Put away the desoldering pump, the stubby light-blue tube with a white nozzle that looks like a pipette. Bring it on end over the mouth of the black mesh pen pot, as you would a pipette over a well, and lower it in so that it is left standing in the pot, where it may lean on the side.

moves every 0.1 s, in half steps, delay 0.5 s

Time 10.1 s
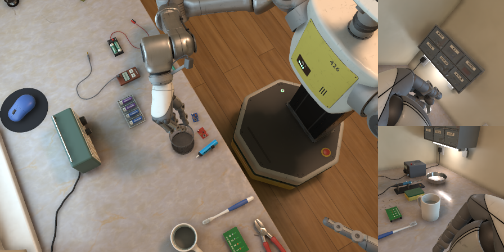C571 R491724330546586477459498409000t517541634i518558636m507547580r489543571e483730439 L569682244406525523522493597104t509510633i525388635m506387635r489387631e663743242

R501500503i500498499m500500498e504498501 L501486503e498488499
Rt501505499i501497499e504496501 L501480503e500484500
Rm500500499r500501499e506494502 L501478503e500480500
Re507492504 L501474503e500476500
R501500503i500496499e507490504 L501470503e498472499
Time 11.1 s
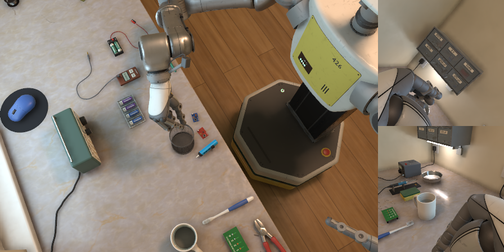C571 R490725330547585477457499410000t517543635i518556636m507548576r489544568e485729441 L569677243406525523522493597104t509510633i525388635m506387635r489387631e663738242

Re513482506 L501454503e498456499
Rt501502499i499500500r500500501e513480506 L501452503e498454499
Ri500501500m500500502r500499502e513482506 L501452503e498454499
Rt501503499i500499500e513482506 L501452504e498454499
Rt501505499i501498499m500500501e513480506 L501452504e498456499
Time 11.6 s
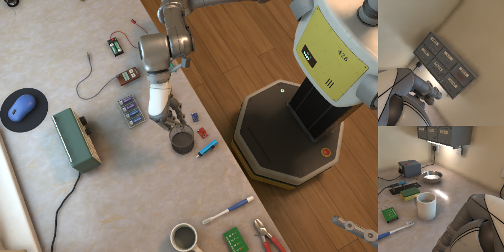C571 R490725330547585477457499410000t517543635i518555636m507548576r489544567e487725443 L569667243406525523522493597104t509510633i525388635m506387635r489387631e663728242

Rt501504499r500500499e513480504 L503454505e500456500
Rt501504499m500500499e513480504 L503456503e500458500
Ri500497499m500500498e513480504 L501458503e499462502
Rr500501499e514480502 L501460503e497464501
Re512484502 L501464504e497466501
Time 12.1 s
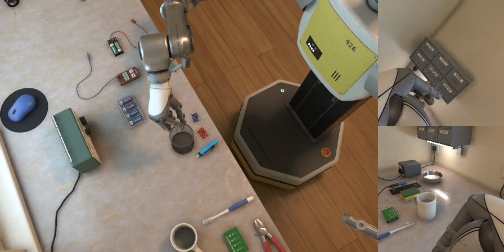C571 R491725330547585477457499410000t517542635i518555635m507547578r489544569e490720445 L569655243406525523522493597104t509510633i525388635m506387635r489387631e663716242

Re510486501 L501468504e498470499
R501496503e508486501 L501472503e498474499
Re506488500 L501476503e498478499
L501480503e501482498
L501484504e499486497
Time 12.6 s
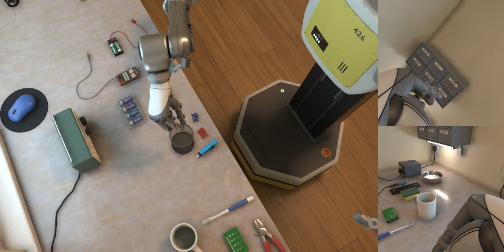C571 R491725330547585477457499410000t517543634i518556636m507548576r489544568e494714447 L569644243406525523522493597104t509510633i525388635m506387635r489387631e663705242

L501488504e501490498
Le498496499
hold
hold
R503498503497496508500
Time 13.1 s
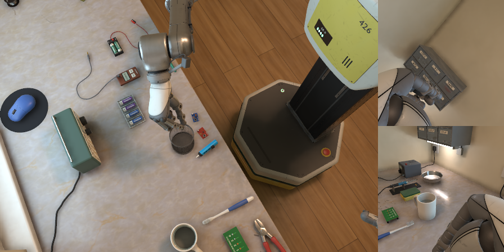C571 R491725330547585477457499410000t517543634i518556636m507547576r489544568e496711447 L569638243406525523522493597104t509510633i525388635m506387635r489387631e663699242

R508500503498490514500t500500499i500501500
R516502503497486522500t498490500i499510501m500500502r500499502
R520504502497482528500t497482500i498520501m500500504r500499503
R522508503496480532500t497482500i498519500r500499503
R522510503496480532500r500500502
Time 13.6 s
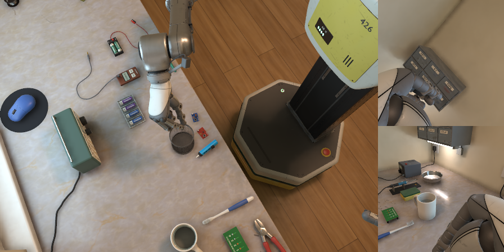C571 R491725330547585477457499410000t517543634i518556636m507547576r489544568e496711447 L569637243406525523522493597104t509510633i525388635m506387635r489387631e663698242

R522512503496480530500
R525514502496480530500t500499500
R525516502496480532500
R524518504496480532500
R524518504496480530500
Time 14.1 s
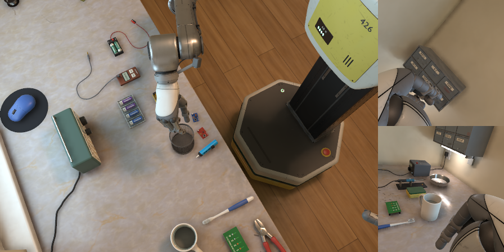C571 R494727330531593479471489405016t515528634i516573636m507547580r489543570e497711448 L569637243406525523522493597104t509510633i525388635m506387635r489387631e663698242

R526522504496480530500
R526522504496480532500
R524524504496480532500
R524524504496480530500
R524526504498480531500
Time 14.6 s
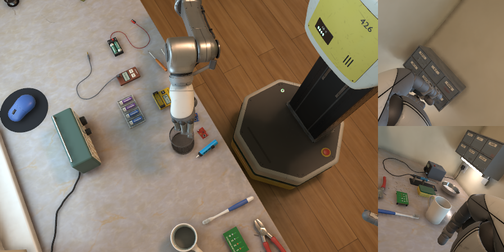C571 R498731330507598480493480402023t514524634i516577636m507548580r489544571e498713449 L569637243406525523522493597104t509510633i525388635m506387635r489387631e663698242

R523526506498480533500
R523528506496480532500
R522528505496480530500
R520528504496480530500
R520528504496480532500
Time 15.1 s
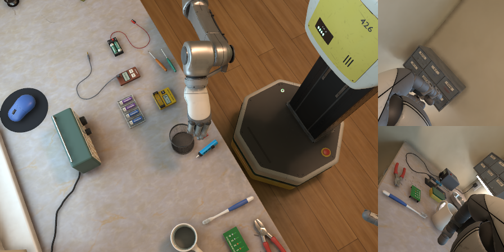C571 R504737330483596476517479404023t514524634i516577636m507548580r489544571e502717451 L569637243406525523522493597104t509510633i525388635m506387635r489387631e663698242

R520530504496480532500
R517528506496480530500
R515528505496480530500
R511526504496480530500
R509524503498482527500
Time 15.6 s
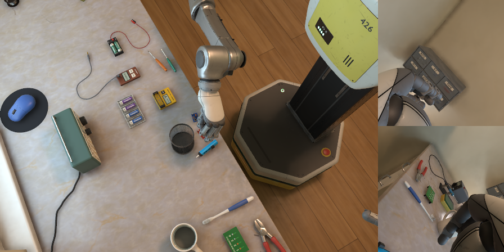C571 R508744331462587468539484409023t514524634i516577636m507548580r489544571e506721453 L569637243406525523522493597104t509510633i525388635m506387635r489387631e663698242

R507522504499488516500
R505520504497494508500
R503512503499498504500
R503502503
hold
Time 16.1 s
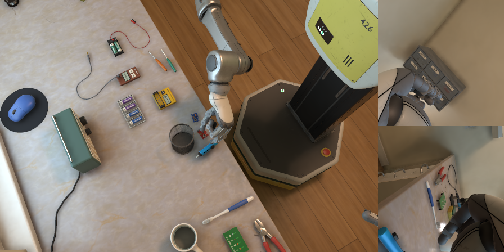C571 R512751331446572457558496419023t514524634i516577636m507548580r489544571e510724457 L569637243406525523522493597104t509510633i525388635m506387635r489387631e663698242

hold
R510516501t500502500i500497500
R520536502t500503500i500496499
R527554502t502511498i501488497m500499498r500500498
R524560504t500502500i500499500m500499500r500500501
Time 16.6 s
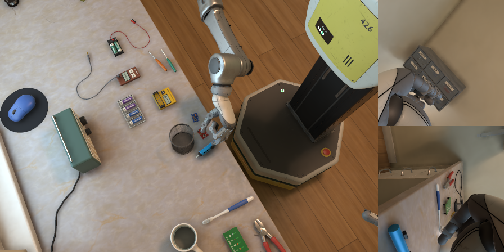C571 R513755331442567453563500422023t514524634i516577636m507548580r489544571e512726458 L569637243406525523522493597104t509510633i525388635m506387635r489387631e663698242

R520558502t501505499i501496499r500500499
R511548504t499497501i499505501r500500501
R508534503
R503522503i499504501
hold
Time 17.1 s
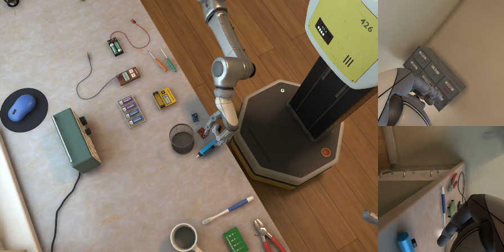C571 R516762331442567453563500422016t515528634i516572635m507547579r489544571e517730458 L569637243406525523522493597104t509510633i525388635m506387635r489387631e663698242

R501502503t500499500
hold
hold
R499498502501500498500t500502500i500499500
Rt501504500i500495500
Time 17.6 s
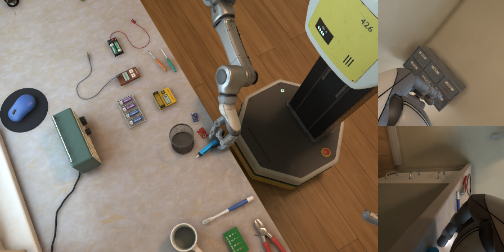C571 R519773331442567453563500422016t515528634i516574635m507547580r489544571e524736459 L569637243406525523522493597104t509510633i525388635m506387635r489387631e663698242

Rt501504500
Rt500504500i500495500
Rt500503500i500495500
Rt500503500i500495500
Rt501503500i501495500
Rt501504500i501494500
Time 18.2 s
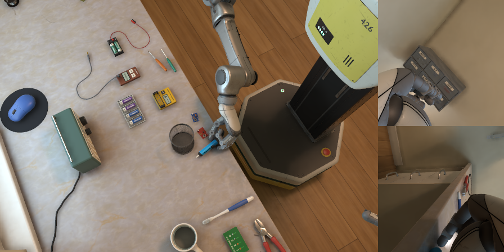C571 R519774331443568454563500422014t515529634i516573636m507546580r489544571e524735459 L569637243406525523522493597104t509510633i525388635m506387635r489387631e663698242

Rt501506499i501493498
Rt502519494i504480492m500500497r500500497
R501494503t504531486i506469484
R501474503t504534484i506468483m500500496r500500497
R499448502499502497500t504535484i505467483m500500497r500500497
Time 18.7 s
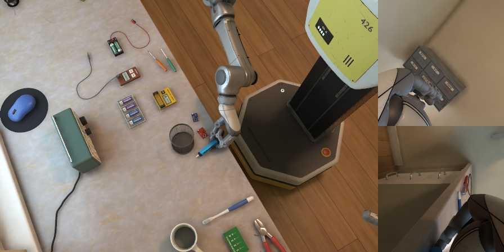C571 R519774331443568454563500422007t516534634i517566636m507546580r489544571e524735459 L569637243406525523522493597104t509510633i525388635m506387635r489387631e663698242

R497420501500508487500t504534485m500500497r500500497
R498400499499514477500t504534485m500500497r500500497
R500398500500520468500t504534485m500500497r500501497
R498406499501522466500t504534485m500500497r500501497
R498414499501520466500t504534485m500500497r500501497
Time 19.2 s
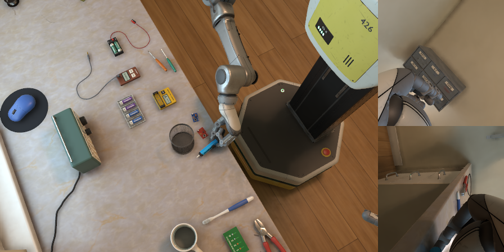C571 R519772331443568454563500422003t516535634i518563635m507547577r489544568e523735459 L569637243406525523522493597104t509510633i525388635m506387635r489387631e663698242

R496422501501520466500t504534485m500500497
R493428502502522467500t504534485m500501497r500501498
R491432501502522467500t504534485
R487436502501520466500t504534485i506468484m500501499r500501499
R480440502501520466500t504534485m500501499r500501499
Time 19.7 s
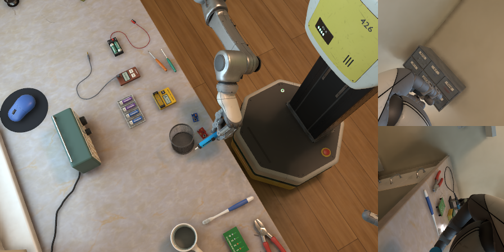C571 R519749331452579461551488415003t516535634i517563635m507547572r489544563e514729455 L569637243406525523522493597104t509510633i525388635m506387635r489387631e663698242

R472446501501522466500t504534485
R468454502501522466500t504534485
R463458503500522468500t504534485
R461464504500522468500t504534485
R457468503500522468500t505534485
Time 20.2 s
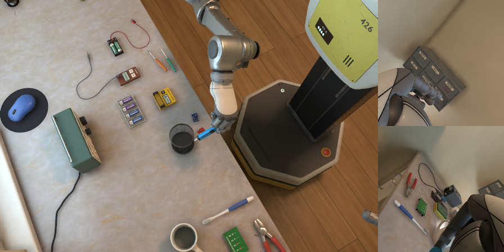C571 R517732331472591469528477407004t516535634i517563635m507548568r489546561e507724449 L569637243406525523522493597104t509510633i525388635m506387635r489387631e663698242

R454474504501520466500t505534485
R454482504501520466500t505534485
R454488504501522466500t505534485e499500497
R454494504500522468500t505534485
R456500505500522468500t505534485
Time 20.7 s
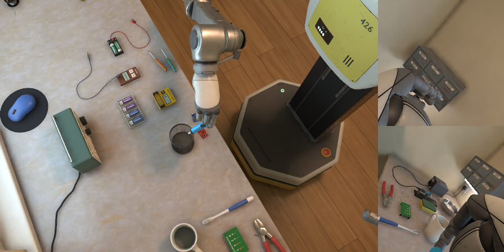C571 R510720331495596473502473404004t516536634i517563635m507549568r489546560e502718447 L569637243406525523522493597104t509510633i525388635m506387635r489387631e663698242

R461506504501522466500t505534485
R463512505501522466500t505534485
R467518504500520468500t505534485
R471522505500520468500t505534485
R477526505500522468500t505534485
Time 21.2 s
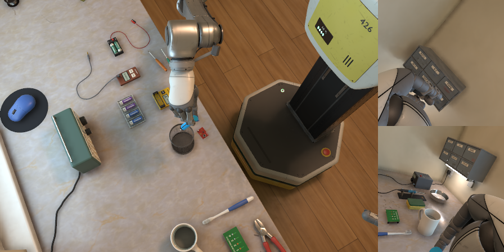C571 R499716331519594472475477406004t516536634i517563635m507549568r489546560e500716447 L569637243406525523522493597104t509510633i525388635m506387635r489387631e663698242

R484530505502520469500t505534485
R491526503502516475500t505534485
R495518503499512483500t505534485
R499508504t505534485
R501502504501502498500t505534485
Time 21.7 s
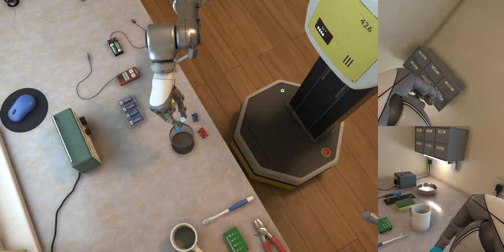C571 R490720332541585467453489413004t516536634i517563635m507549568r489546560e502719448 L569637243406525523522493597104t509510633i525388635m506387635r489387631e663698242

Rt505534485
Rt505534484
R502500501t505534484
R502514501498500499500t505534485
R504532501496500499500t505534485
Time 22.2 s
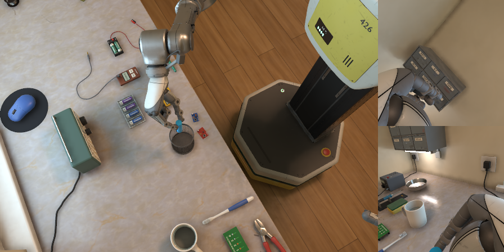C571 R488725332552576461441500419004t516536634i517563635m507549568r489546560e506723448 L569637243406525523522493597104t509510633i525388635m506387635r489387631e663698242

R504554501494500500500t505534485
R504568499494500500500t505534485
R508570496497500503500t505534485
R510568495504500508500t505534485
R510558495507500511500t505534485
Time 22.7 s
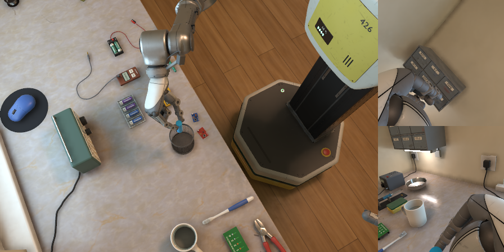C571 R488726332553576461441500419004t516536634i517564635m507549568r489546560e506723448 L569637243406525523522493597104t509510633i525388635m506387635r489387631e663698242

R508548496507500511500t505534485
R506540500504500508500t505534485
R506534502503500505500t505534485
R502524501t505534485
R502514501t505534485
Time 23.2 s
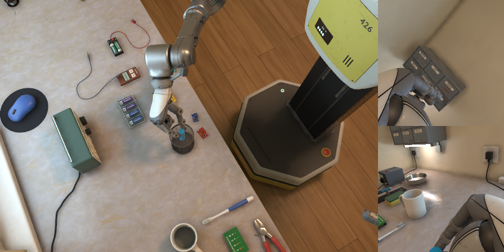C571 R489743330551576460441497419004t516536634i517564635m507549568r489546560e514730449 L569637243406525523522493597104t509510633i525388635m506387635r489387631e663698242

R501506503t505534485
Rt505534485
Rt505534485
Rt505534485
Rt504526490i505475489
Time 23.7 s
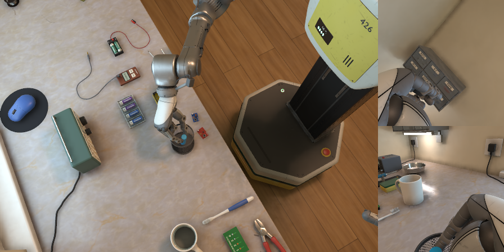C571 R490754330547580463441497419004t516536634i517564635m507549568r489546560e517733448 L569637243406525523522493597104t509510633i525388635m506387635r489387631e663698242

Rt501509497i501491497
Rt500499500i501500500
Ri500501500
hold
Rt500500499i500501500
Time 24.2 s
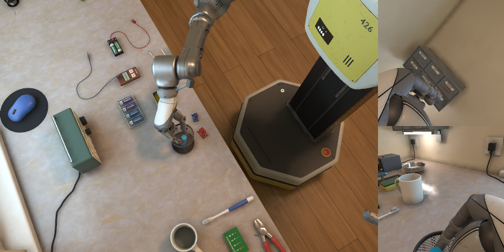C571 R490755330547580463441497419004t516536634i517564635m507549568r489546560e517734448 L569637243406525523522493597104t509510633i525388635m506387635r489387631e663698242

Rt500498500i500502500
Rt499496500i499504500
Ri499503499
Rt500498500
hold
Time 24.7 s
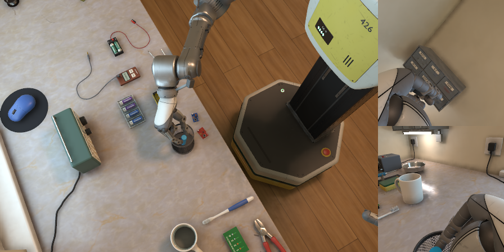C571 R490755330547580463441497419008t516534634i517566636m507549568r489546560e517734448 L569637243406525523522493597104t509510633i525388635m506387635r489387631e663698242

R501490503i500504501
R501476503t499494500i499508501m500500502r500499502
R503456505t499492501i500511501m500497505r500497507
R507438511t499491500i500509500m499498509r500497507
R518424521t498491500i500509500m499498508r500498507
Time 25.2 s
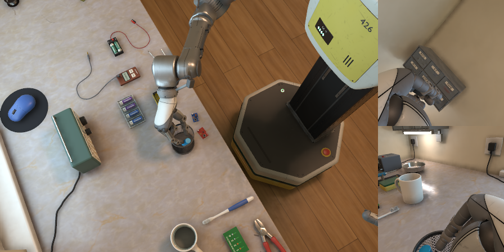C571 R490755330547580463441497419009t516532633i517567634m507549568r489546560e517734448 L569637243406525523522493597104t509510633i525388635m506387635r489387631e663698242

R527418532t499490500i500509500m500501507r500500505
R537420546t498490500i500510500m500501504
R543428554t499492500i500508500e500486538
R548440558r500500501
R549450556
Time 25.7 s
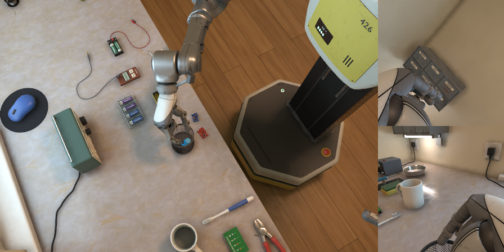C571 R491747330547580463441497419021t514525634i516578635m507546573r489544566e515732449 L569637243406525523522493597104t509510633i525388635m506387635r489387631e663698242

R539462547
R527476532
R513488517
hold
hold
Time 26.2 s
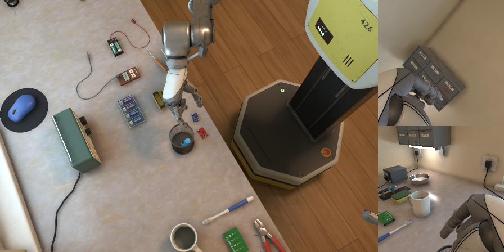C571 R500728341546581463441496419041t512512634i516590635m507547580r489544571e514728458 L569637243406525523522493597104t509510633i525388635m506387635r489387631e663698242

R501500503
hold
hold
hold
hold
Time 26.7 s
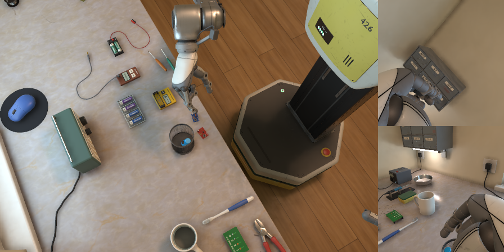C571 R506722348547580463441497419042t512511634i516591635m507547580r489543571e515726464 L569637243406525523522493597104t509510633i525388635m506387635r489387631e663698242

hold
hold
hold
hold
hold
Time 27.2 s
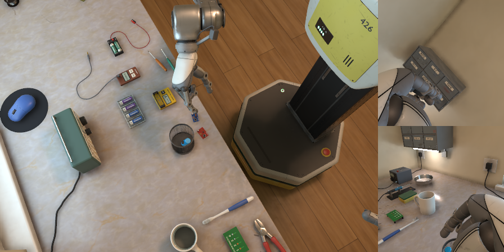C571 R506722348547580463441497419042t512511634i516591635m507547580r489543571e515726464 L569637243406525523522493597104t509510633i525388635m506387635r489387631e663698242

hold
hold
hold
hold
hold
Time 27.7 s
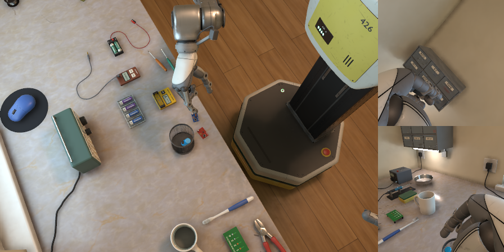C571 R506722348547580463441497419042t512511634i516591635m507547580r489543571e515726464 L569637243406525523522493597104t509510633i525388635m506387635r489387631e663698242

done
